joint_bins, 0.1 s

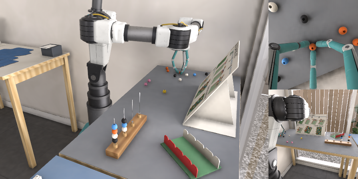R joints 95 5 -88 82 -94 91 152, 501 151 813, 0 0 -100, -26 97 0, 18, tips 0 -17 199, 12 7 199, -13 7 199. Torso joints 236. Base. Camera 421 -1143 1283, -15 89 -43, 99 16 0

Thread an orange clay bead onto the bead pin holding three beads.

128 128 128 128 128 128 128 17 128 128 128 127 128 128 130 127 128 128 128 128 128
